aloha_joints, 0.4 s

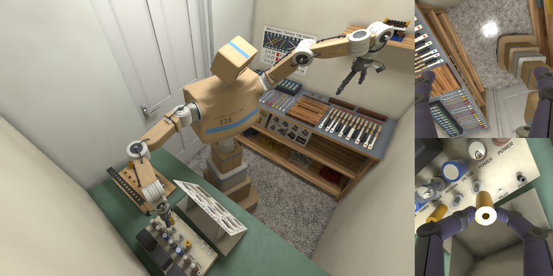R joints 91 72 -99 79 -81 2 -66, 341 -551 198, -1 1 -100, -96 28 1, 19, tips 0 -16 144, 0 20 146. L joints 148 2 146 45 -44 113 -162, 388 436 647, 0 0 -100, 0 -100 0, 126, tips 0 75 146, 0 -74 147. Torso joints 625. Base. Camera 798 -489 1227, -61 27 -74, 47 88 -7
[2.590, 0.031, 2.557, 0.782, -0.770, 1.969, -2.826, 1.00, 0.000, 0.075, 0.146, 0.000, -0.074, 0.147, 1.582, 1.248, -1.734, 1.382, -1.419, 0.041, -1.146, 0.15, 0.000, -0.016, 0.144, 0.000, 0.020, 0.146, 0.625, 0.000, 0.000, 0.000]

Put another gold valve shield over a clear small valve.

[2.595, 0.029, 2.557, 0.789, -0.773, 1.968, -2.828, 1.00, 0.000, 0.075, 0.146, 0.000, -0.074, 0.147, 1.711, 0.984, -2.004, 1.093, -1.316, 0.209, -1.219, 0.03, 0.000, 0.018, 0.122, 0.000, -0.032, 0.107, 0.626, 0.000, 0.000, 0.000]
